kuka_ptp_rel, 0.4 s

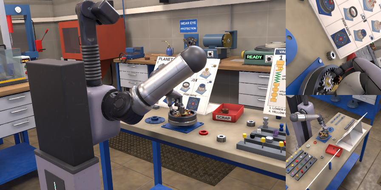R joints 145 45 47 137 -104 -70 84, 417 -115 862, 0 -19 -98, 100 -1 0, 21, tips 13 16 104, 12 61 106, 5 38 53, -8 36 47. Torso joints 607. Base. Camera -599 -863 1268, 71 66 -24, 67 -74 -6

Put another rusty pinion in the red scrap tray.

GRIP(24.6)
SET_thumb({thumb_x -1.1, thumb_y -0.7, thumb_z 0.0})
SET_index({index_x 0.5, index_y 3.4, index_z 0.0})
SET_middle({middle_x 0.0, middle_y -1.9, middle_z 7.7})
SET_ring({ring_x 0.0, ring_y -2.4, ring_z 7.0})
